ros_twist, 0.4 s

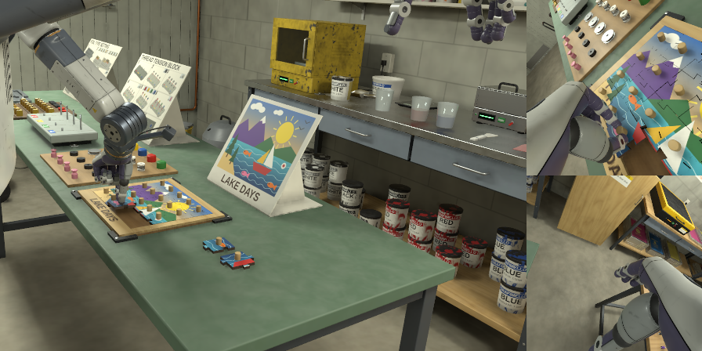R 607 -13 469, 0 0 -100, 100 0 0, 96, tips 15 -12 123, 21 106 124, 4 106 125, -13 107 122, -28 104 102. L 247 605 35, -1 -1 -100, 23 -97 0, 2, tips 16 -34 124, 16 -56 126, 7 -44 65, -10 -42 58, -21 -41 52. Camera 247 -568 478, 27 91 -31, 96 -26 7

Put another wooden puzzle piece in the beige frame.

right_twist: {linear: {x: 0.000, y: 0.000, z: 0.000}, angular: {x: 0.00, y: 0.00, z: 0.00}}
right_gripper: {position: 0.096}
right_thumb: {thumb_x: 0.000, thumb_y: 0.000, thumb_z: 0.000}
right_index: {index_x: 0.000, index_y: 0.000, index_z: 0.000}
right_middle: {middle_x: 0.000, middle_y: 0.000, middle_z: 0.000}
right_ring: {ring_x: 0.000, ring_y: 0.000, ring_z: 0.000}
right_little: {little_x: 0.000, little_y: 0.000, little_z: 0.000}
left_twist: {linear: {x: -0.002, y: -0.007, z: 0.000}, angular: {x: 0.14, y: -0.03, z: 0.16}}
left_gripper: {position: 0.000}
left_thumb: {thumb_x: 0.000, thumb_y: 0.000, thumb_z: 0.000}
left_index: {index_x: 0.001, index_y: 0.003, index_z: -0.001}
left_middle: {middle_x: 0.000, middle_y: 0.000, middle_z: 0.000}
left_ring: {ring_x: 0.000, ring_y: 0.002, ring_z: 0.003}
left_little: {little_x: 0.000, little_y: 0.000, little_z: 0.000}
